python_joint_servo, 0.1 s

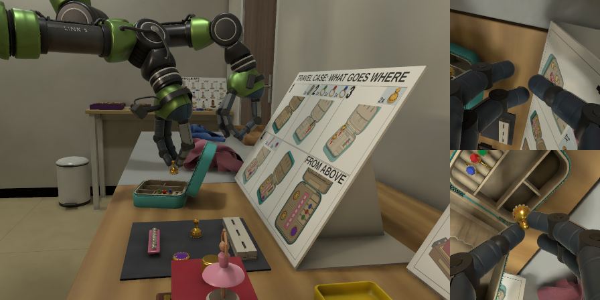R joints -40 11 80 -34 -78 -93, 488 60 880, 3 17 -98, -76 64 9, 6, tips 0 -9 146, 12 10 147, -12 18 146. L joints -2 18 78 0 -67 -157, 607 166 922, -17 -25 -96, 94 26 -23, 5, tips 0 12 145, 12 -18 147, -12 -2 143. Torso joints 762. Base. Camera 633 -632 1040, -6 98 -20, 100 7 3
right.servo_j([-0.694, 0.185, 1.393, -0.589, -1.356, -1.625])
right.gripper.move(0.006)
right.move_thumb(0.000, -0.009, 0.146)
right.move_index(0.012, 0.010, 0.147)
right.move_middle(-0.012, 0.018, 0.146)
left.servo_j([-0.038, 0.310, 1.355, 0.005, -1.165, -2.748])
left.gripper.move(0.005)
left.move_thumb(0.000, 0.012, 0.145)
left.move_index(0.012, -0.018, 0.147)
left.move_middle(-0.012, -0.002, 0.143)
torso.move(0.762)
base.move(0.000, 0.000, 0.000)

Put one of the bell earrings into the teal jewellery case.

right.servo_j([-0.694, 0.186, 1.385, -0.589, -1.349, -1.625])
right.gripper.move(0.000)
right.move_thumb(0.000, -0.004, 0.144)
right.move_index(0.012, 0.004, 0.144)
left.move_middle(-0.012, -0.003, 0.143)
